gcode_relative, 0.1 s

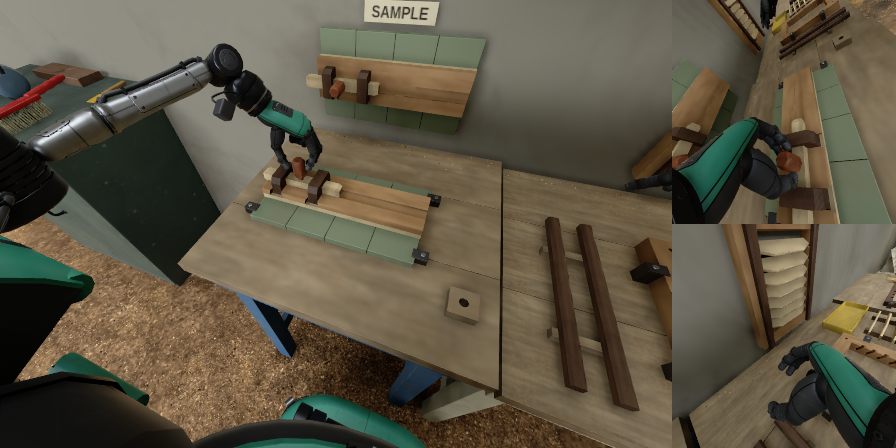R 639 -338 143, 58 27 -77, 42 -91 0, 48, tips 15 15 125, 24 78 125, 6 78 125, -10 40 66, -21 39 59. L 535 301 104, -1 2 -100, -39 92 2, 32, tips 15 -23 124, 24 -70 125, 5 -70 125, -10 -43 56, -22 -42 51. Base. Head 22 44. Camera 123 31 467, 59 27 -77, 37 -93 -4

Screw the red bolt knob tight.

T1 G91 G1 X0.0 Y0.0 Z0.0 A0.0 B0.0 C0.0 S48.5
T2 G91 G1 X0.4 Y0.3 Z0.2 A-0.1 B-0.1 C10.6 S34.7
T2 M100 (index) 0.0 -1.5 0.0
T2 M100 (middle) 1.0 -1.5 0.0
T2 M100 (ring) 1.0 2.0 2.0
